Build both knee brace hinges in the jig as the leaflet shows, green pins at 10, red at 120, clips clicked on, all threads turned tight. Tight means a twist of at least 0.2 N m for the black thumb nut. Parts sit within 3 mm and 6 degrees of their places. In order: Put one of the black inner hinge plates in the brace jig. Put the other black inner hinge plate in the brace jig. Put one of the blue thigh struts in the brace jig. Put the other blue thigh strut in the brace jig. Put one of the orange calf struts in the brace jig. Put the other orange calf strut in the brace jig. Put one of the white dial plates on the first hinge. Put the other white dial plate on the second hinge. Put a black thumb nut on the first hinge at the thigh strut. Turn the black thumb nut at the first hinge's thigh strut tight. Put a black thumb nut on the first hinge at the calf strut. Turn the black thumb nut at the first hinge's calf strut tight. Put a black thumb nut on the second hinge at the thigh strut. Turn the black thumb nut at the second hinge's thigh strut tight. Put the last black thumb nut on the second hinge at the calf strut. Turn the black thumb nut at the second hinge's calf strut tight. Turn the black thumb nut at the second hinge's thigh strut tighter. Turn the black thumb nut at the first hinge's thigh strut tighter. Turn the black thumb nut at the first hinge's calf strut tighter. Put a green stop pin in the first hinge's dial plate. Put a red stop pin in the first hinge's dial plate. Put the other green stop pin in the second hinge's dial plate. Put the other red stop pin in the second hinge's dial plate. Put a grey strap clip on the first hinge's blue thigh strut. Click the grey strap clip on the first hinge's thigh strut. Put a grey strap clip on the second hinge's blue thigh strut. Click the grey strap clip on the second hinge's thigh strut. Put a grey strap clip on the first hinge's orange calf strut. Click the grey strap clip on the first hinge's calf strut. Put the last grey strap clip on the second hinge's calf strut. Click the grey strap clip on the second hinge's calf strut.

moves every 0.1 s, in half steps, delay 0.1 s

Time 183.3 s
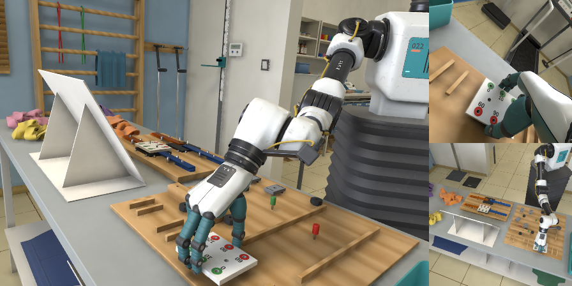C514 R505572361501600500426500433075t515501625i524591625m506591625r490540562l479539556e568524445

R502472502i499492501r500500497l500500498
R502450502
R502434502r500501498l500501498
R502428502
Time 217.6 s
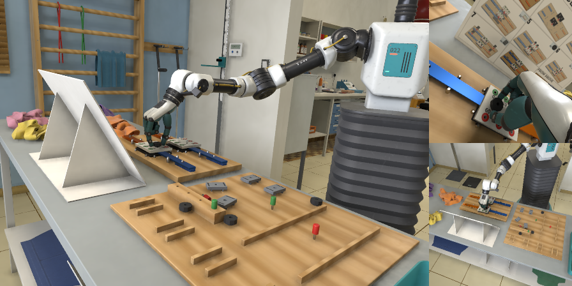C514 R458564499500600500422500437015t516527624i515569626m506545569r490542562l478540556e547514555

Rt484505500i514495500
Rt486508500i513493500
Rt495509499i506492499
Rt504511499i498490498
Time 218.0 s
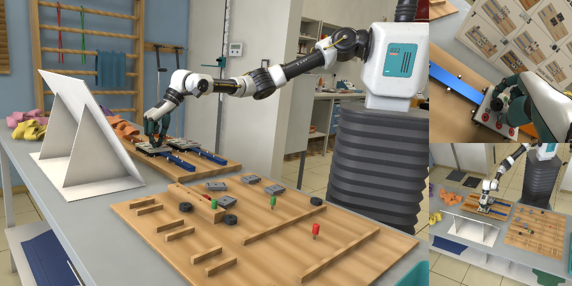C514 R458564499500600500422500437008t499532624i531564625m506545569r490542562l478540556e547514555

Rt509512499i493488497
Rt511507500
hold
Rt510507499i494491497
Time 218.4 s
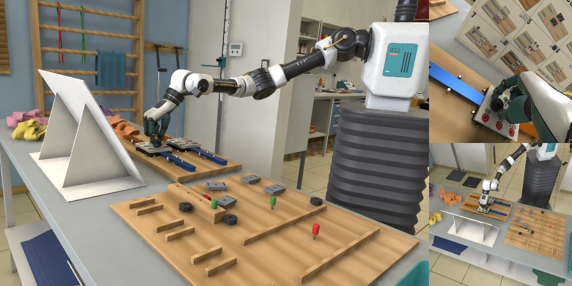C514 R458564499500600500422500437001t503537624i529560625m506545569r490542562l478540556e547514555

Rt511507498
Rt512508497i493491496
Rt512509496i493490496
Rt512510496i493489496
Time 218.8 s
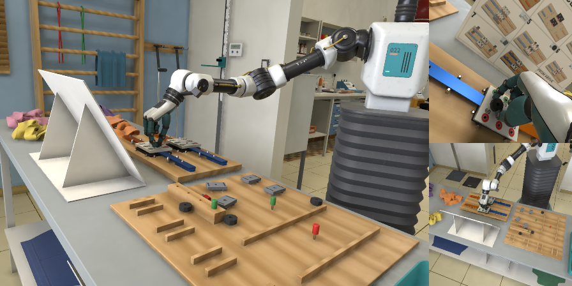C514 R458564499500600500422500437006t507533624i524563626m506545569r490542562l478540556e547514555

Rt511512496i495488496
Rt509513496i497488496
Rt504500500i497500500
Rt502498500i498503500
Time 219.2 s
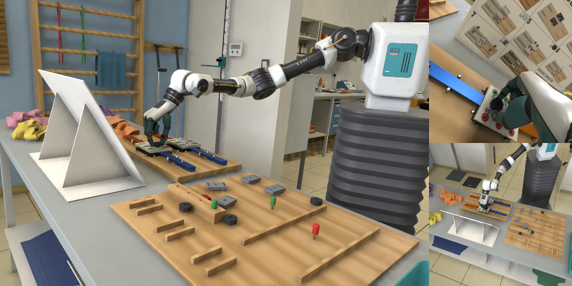C514 R458564499500600500422500437011t515529625i515566626m506545569r490542562l478540556e547514555

Rt502496500i499504500
Rt499497499i502503499
Rt492499500i508501500
Rt485504500i513497500
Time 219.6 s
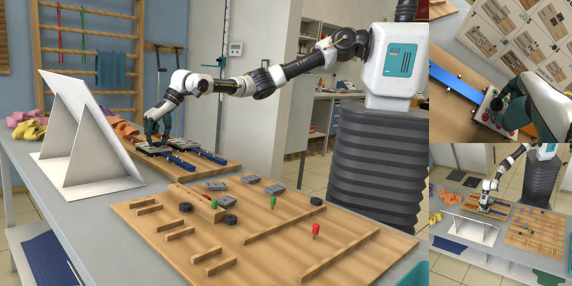C514 R458564499500600500422500437016t516526624i516569625m506545569r490542562l478540556e547514555

Rt484507500i514493500
Rt491509499i508492499
Rt501510499i501491499
Rt508512499i495489498
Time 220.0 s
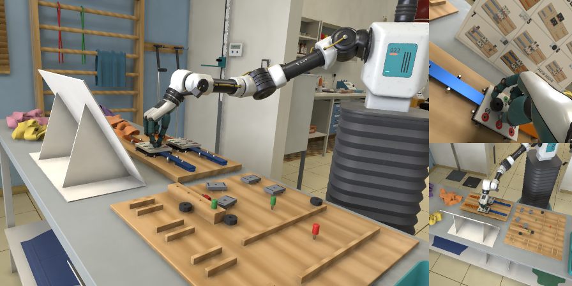C514 R458564499500600500422500437003t500535624i531562625m506545569r490542562l478540556e547514555

Rt510512499i493487497
Rt511507499i494490497
Ri494490497
Rt511507498i493490496
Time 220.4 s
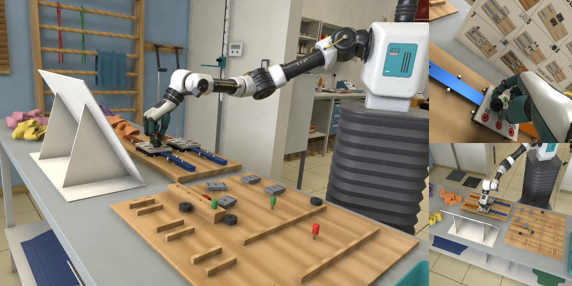C514 R458564499500600500422500437002t503536624i529561626m506545569r490542562l478540556e547514555

Rt512508498i493490496
Rt512508497i493490495
Rt513509497i494489496
Rt512511496i495488496
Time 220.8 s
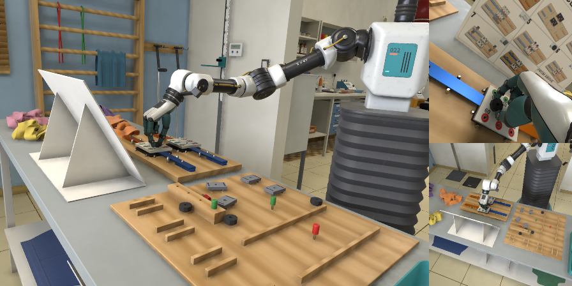C514 R458564499500600500422500437007t508533624i522565626m506545569r490542562l478540556e547514555

Rt510512496i496487496
Rt508513496
Rt503498500i498501500
Rt502495500i499504500
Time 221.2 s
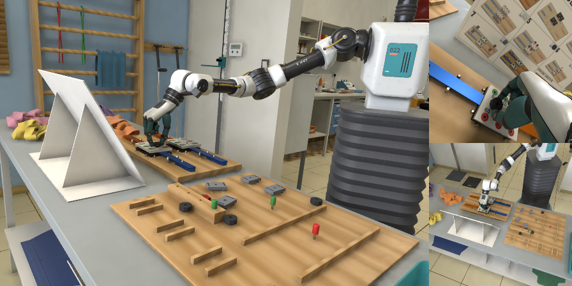C514 R458564499500600500422500437010t515531624i515566625m506545569r490542562l478540556e547514555

Rt501495500i500504500
Rt495497500i505502500
Rt488502500i512498500
R502496502t484506500i515494500
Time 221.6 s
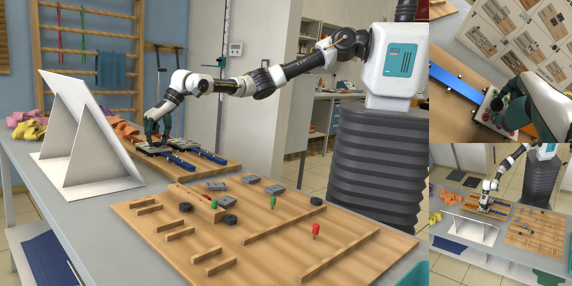C514 R458564499500600500422500437016t513526624i518570626m506545569r490542562l478540556e547514555

Rt488508499i511492499
Rt497509499i504492499
Rt505511499i496490498
Rt510512499i493487497
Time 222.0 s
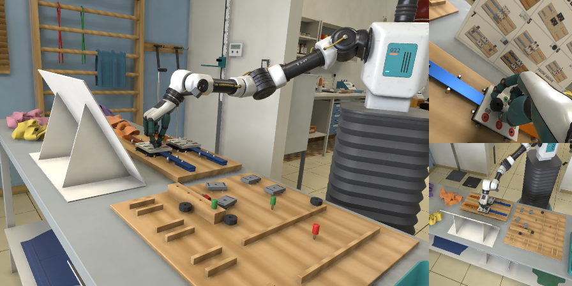C514 R458564499500600500422500437003t500535624i531561625m506545569r490542562l478540556e547514555

Rt511507500i494490497
Ri494491497
Rt511507499
Rt510507497i493490496
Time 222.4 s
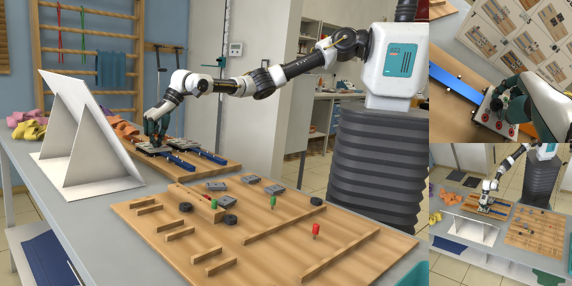C514 R458564499500600500422500437003t504535625i528562626m506545569r490542562l478540556e547514555

Rt511508497i493490496
Rt511509496i493489495
Rt511511496i495488496
Ri496488496
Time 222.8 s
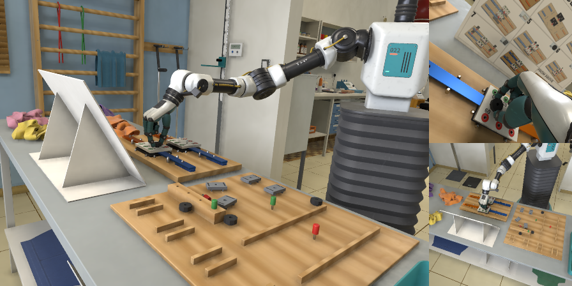C514 R458564499500600500422500437009t511531624i520565626m506545569r490542562l478540556e547514555

Rt508513496
Rt503499500i497500500
Rt502496500i499503500
Rt501495500i499505500
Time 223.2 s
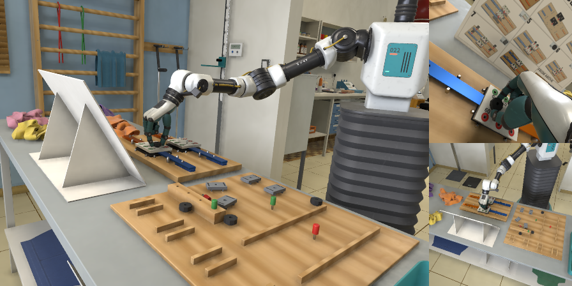C514 R458564499500600500422500437011t516529625i515566626m506545569r490542562l478540556e547514555

R504496501t497497500i502503500
Rt490500500i509500500
Rt485505500i514496500
Rt486508500i514493500
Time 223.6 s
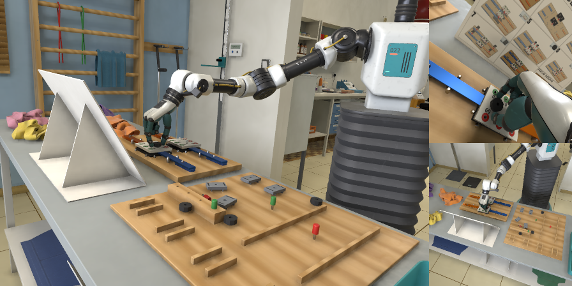C514 R458564499500600500422500437016t510526625i521569626m506545569r490542562l478540556e547514555

Rt493509499i507492499
Rt502510499i499490498
Rt508512498i493488497
Rt509511499i493488497
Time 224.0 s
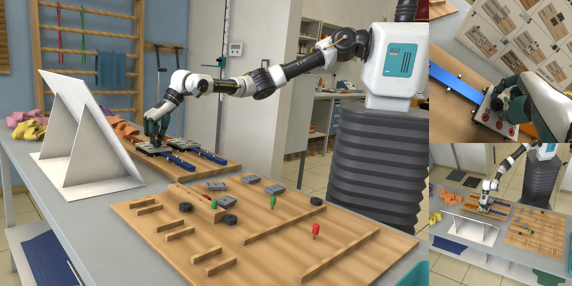C514 R458564499500600500422500437001t502537624i530560625m506545569r490542562l478540556e547514555

Rt510506499i494491497
Rt511506499
Rt511506498i494491496
Rt511508497i493491496
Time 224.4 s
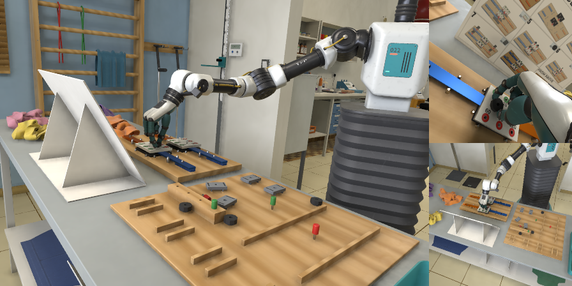C514 R458564499500600500422500437003t504535624i527561626m506545569r490542562l478540556e547514555

Rt512509497i493490496
Rt512510496i494489496
Rt511512496i495488496
Rt510513496
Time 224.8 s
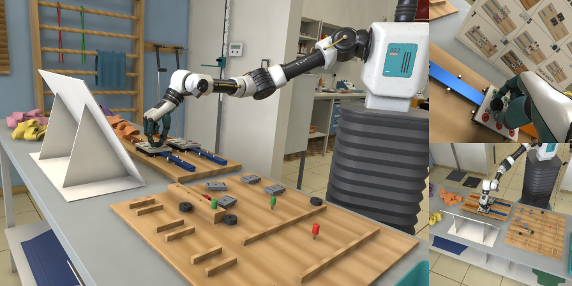C514 R458564499500600500422500437009t511531624i519565626m506545569r490542562l478540556e547514555

hold
Rt503499500i499502500
Rt501496500i499505500
Rt499496500i501504500
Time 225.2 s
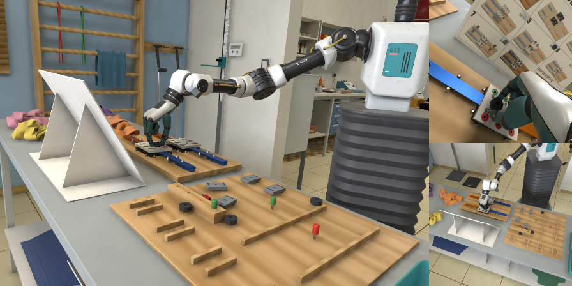C514 R458564499500600500422500437012t517529625i515567625m506545569r490542562l478540556e547514555

Rt493498500i506502500
Rt486503500i512498500
Rt484507500i514494500
Rt489508499i510492499
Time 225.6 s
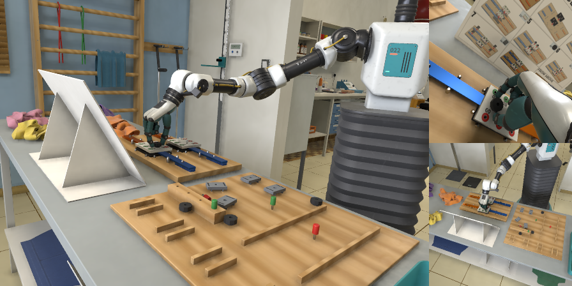C514 R458564499500600500422500437012t503529625i527567626m506545569r490542562l478540556e547514555

Rt498509499i502491499
Rt507512499i496489498
Rt510512499i493487497
Rt511507499i494490497
